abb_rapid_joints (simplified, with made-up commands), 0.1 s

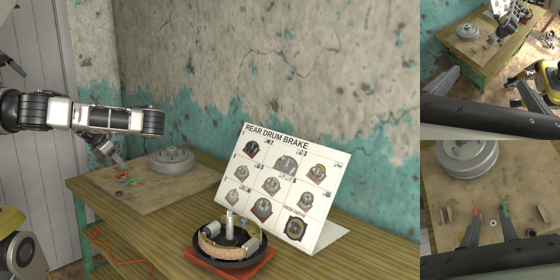R joints 65 60 -88 133 -142 102 119, 377 -283 94, 39 -40 -83, -72 -69 0, 34. L joints 79 48 -44 100 123 -89 138, 411 123 389, -7 -77 -64, -98 16 -9, 110. Torso joints 459. Base. Camera -825 -841 631, 93 17 -34, 18 -98 -2
T_ROB_R: MoveAbsJ [65.4,59.7,-88.5,133.2,-142.0,101.6,119.0], v10, fine, tool0;
T_ROB_R: g_MoveTo 34.5;
T_ROB_L: MoveAbsJ [78.5,48.5,-43.8,99.6,122.6,-89.2,137.9], v10, fine, tool0;
T_ROB_L: g_MoveTo 110.0;
Set_torso [458.6];
Set_base [0.0,0.0,0.0];

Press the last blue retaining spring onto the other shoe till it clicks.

T_ROB_R: MoveAbsJ [64.7,59.4,-89.2,133.1,-143.4,100.9,118.8], v80, fine, tool0;
T_ROB_L: MoveAbsJ [78.5,48.5,-43.8,99.6,122.6,-89.2,137.8], v10, fine, tool0;
